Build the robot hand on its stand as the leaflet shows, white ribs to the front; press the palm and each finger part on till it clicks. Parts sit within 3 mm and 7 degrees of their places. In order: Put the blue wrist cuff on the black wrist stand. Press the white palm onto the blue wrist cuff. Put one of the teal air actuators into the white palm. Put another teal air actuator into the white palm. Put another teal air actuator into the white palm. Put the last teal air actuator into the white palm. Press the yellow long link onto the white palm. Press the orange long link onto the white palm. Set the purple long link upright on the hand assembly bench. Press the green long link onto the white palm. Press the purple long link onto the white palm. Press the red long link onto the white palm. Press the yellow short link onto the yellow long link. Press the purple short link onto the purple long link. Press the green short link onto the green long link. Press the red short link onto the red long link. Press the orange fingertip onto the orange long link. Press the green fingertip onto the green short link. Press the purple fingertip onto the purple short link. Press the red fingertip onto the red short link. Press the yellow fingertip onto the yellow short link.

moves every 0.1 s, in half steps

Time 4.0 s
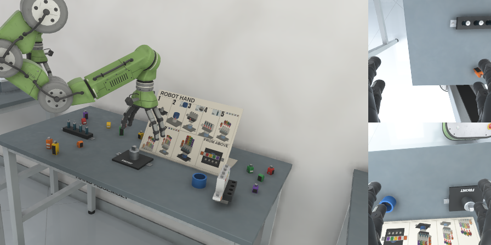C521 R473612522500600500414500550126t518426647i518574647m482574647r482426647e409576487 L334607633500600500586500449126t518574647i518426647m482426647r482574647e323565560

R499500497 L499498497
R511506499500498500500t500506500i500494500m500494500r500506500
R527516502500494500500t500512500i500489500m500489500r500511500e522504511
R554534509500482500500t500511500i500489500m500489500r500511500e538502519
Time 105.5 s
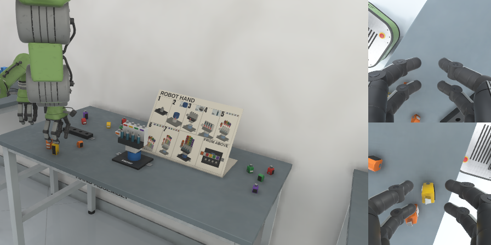C521 R378650569501600499478499403042t519471646i518529647m482529647r482471646e403576497 L337643594500600500486500599022t518519647i518481647m482481647r482520647e335588517

hold
hold
R501498498
L501498498
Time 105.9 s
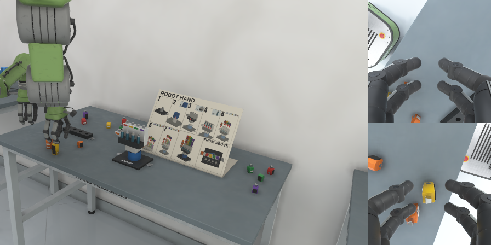C521 R378649569500600500477500403042t519471646i518529647m482529647r482471646e404577497 L337643594500600500486500599022t518519647i518481647m482481647r482520647e335588517

L503498497
hold
hold
hold
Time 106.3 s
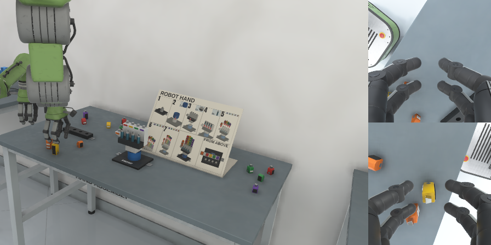C521 R378649569500600500477500403042t519471646i518529647m482529647r482471646e404577497 L338643594500600500486500599022t518519647i518481646m482481647r482520647e335588517

R503518499
R504538499
R505550497
R503550497
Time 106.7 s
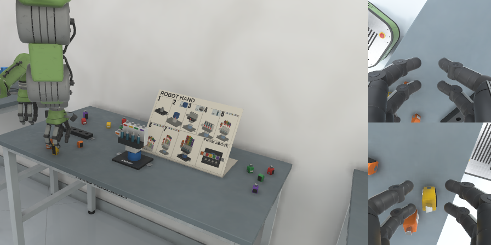C521 R379656569500600499478500403042t519471646i518529647m482529647r482471646e403578498 L338643594500600500486500599022t518519647i518481646m482481647r482520647e335588517

R501542496
R501528496
R501512496
hold
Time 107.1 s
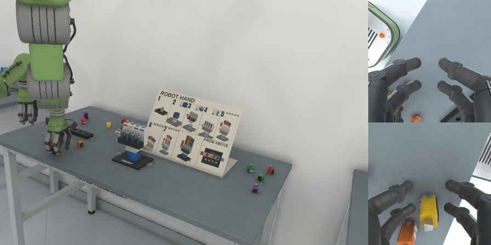C521 R379663569500600499477499403042t519471646i518529647m482529647r482471646e403579499 L338643594500600500486500599022t518519647i518481647m482481647r482520647e335588517

R501498498
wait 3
R503498499
hold
R503498497
hold
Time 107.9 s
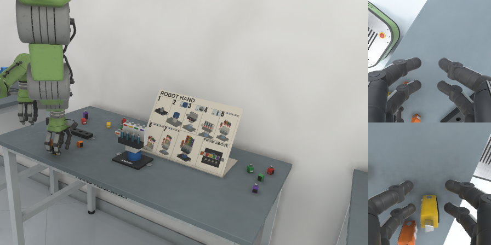C521 R379662569500600500477500403042t519471646i518529647m482529647r482471646e403579499 L338643594500600500486500599022t518519647i518481647m482481647r482520647e335588517

hold
hold
Rm500488501r500511502
Rm500479494r500521494
Rm500479493r500521493
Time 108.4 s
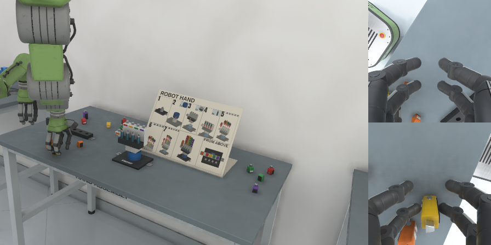C521 R379662569500600500477500403042t519471646i518529647m482518646r482481646e403579499 L338643594500600500486500599022t518519647i518481647m482481647r482520647e335588517

Rm500480492r500520492
Rm500480491r500520491
hold
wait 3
R503482499502502501500 L501478496500502500500t500505500i500495500m500495500r500505500
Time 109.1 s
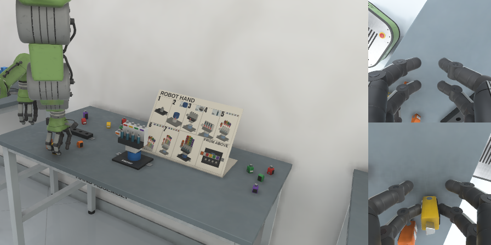C521 R379662569500600500477500403042t519471646i518529647m482518645r482482645e403579499 L338642594500600500486500599022t518519647i518481647m482480647r482520647e335588517

R507464498502508501500 L503456497500506500500t500510500i500490500m500490500r500509500
R521446499499528502500 L513436492500510500500i500491500m500491500r500509500
R540440500497552501500 L524438485500514500500
R553442505499572502500e513492500 L541478478500516500500e506502489
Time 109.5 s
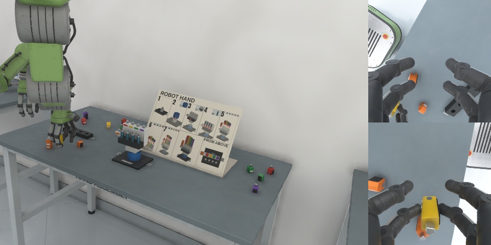C521 R385652570499600500454500411042t519471646i518529647m482518645r482482645e406579496 L341631592500600501493500600041t518529647i518471647m482471647r482529647e335584517

R559448505500586500500e525496495 L556528470499518502500e504510493
R562454503498592499500 L571570462499522502500
R564456504497592501500 L578584460500524500500
R566458505499592502500 L564574466501518498500
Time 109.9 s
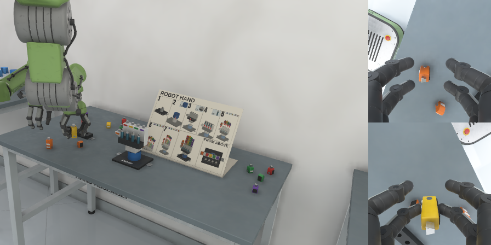C521 R397642571498600500410499457042t519471646i518529647m482518645r482482645e411579495 L355645585499600500509501600042t518529647i518471647m482471647r482529647e337589512

R568458505500594500500 L543548476501510498500
R568458505500594500500 L521522486
R566460505498592499500
R566462505498592499500 L501500498
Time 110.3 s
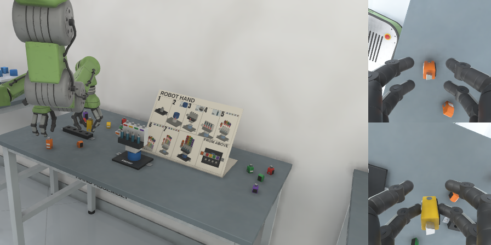C521 R411634572499600501402498522042t519471646i518529647m482518645r482482645e416579494 L359649583500600500511500599042t518529647i518471647m482471647r482529647e337590510

R566460505500592500500
R566460505500592500500
R566460505500592500500
R566458505500590500500
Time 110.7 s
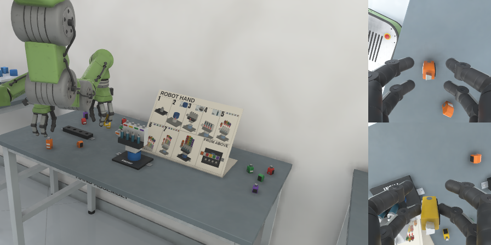C521 R425626574499600502436498577042t519471646i518529647m482518645r482482645e421577496 L359650583500600500511500599042t518529647i518471647m482471647r482529647e337591510

R566458505500590500500
R566460505500592500500
R566460505501592498500
R566464505499590497500
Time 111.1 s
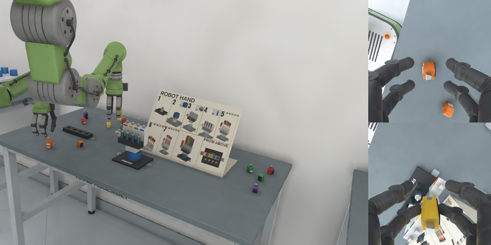C521 R438618575501600502496498600042t519471646i518529647m482518645r482482645e426575499 L359650583500600500511500599042t518529647i518471647m482471647r482529647e337591510

R568466505498588499500e527476521
R566478505500572500500e518480514 Le500508500
R558490504501552498500
R537510502501532498500
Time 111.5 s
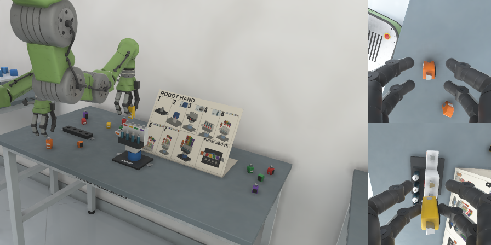C521 R451615577502600501542498591042t519471646i518529647m482518645r482482645e432572503 L359650584500600500511500599042t518529647i518471647m482471647r482529647e337592510

R518518502501516498500
R505520497500506500500
hold
hold
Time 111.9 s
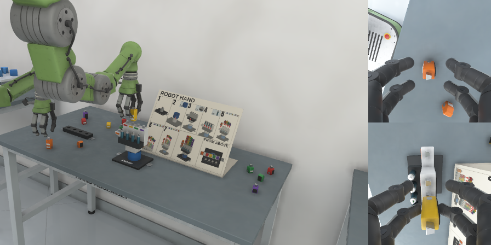C521 R452618577502600501546498589042t519471646i518529647m482518645r482482645e433573503 L359650583500600500511500599042t518529647i518471647m482471647r482529647e337591510

hold
hold
hold
R499502497 L501512498
R497506497 L501526496500502500500
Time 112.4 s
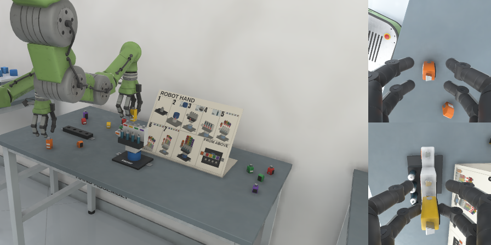C521 R452618577502600501546498589042t519471646i518529647m482518645r482482645e433573503 L359651583500600500511500599042t518529647i518471647m482471647r482529647e337592510

R497510497 L501538496
R499512497 L501540498
R501512498 L499534497
R501510498 L499524497
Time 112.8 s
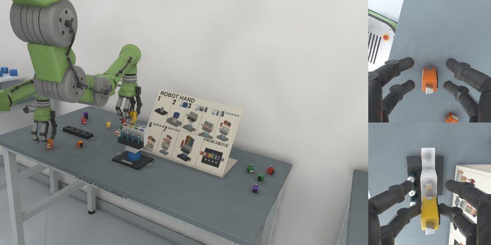C521 R452621577502600501546498589042t519471646i518529647m482518645r482482645e432574503 L359659583500600499512501599042t518529647i518471647m482471647r482529647e337594509

R501510496
R499512496 L501502498
R499516497
R499518497
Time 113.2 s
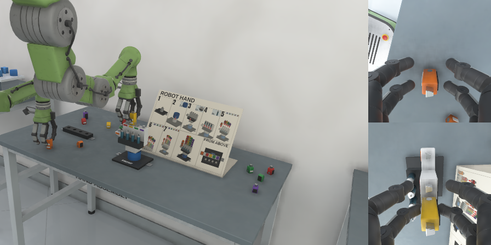C521 R452623577502600501546498589042t519471646i518529647m482517644r482482644e432575503 L359660583500600500512500599042t518529647i518471647m482471647r482529647e337594509

R501522496
R501524496
R501522496
hold
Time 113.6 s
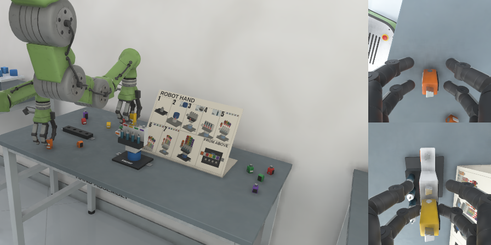C521 R452625577503600501546498589042t519471646i518529647m482517644r482483643e432576503 L359660583500600500512500599042t518529647i518471647m482471647r482529647e337594510

R501502496
R499492496
R501484498
R501478498
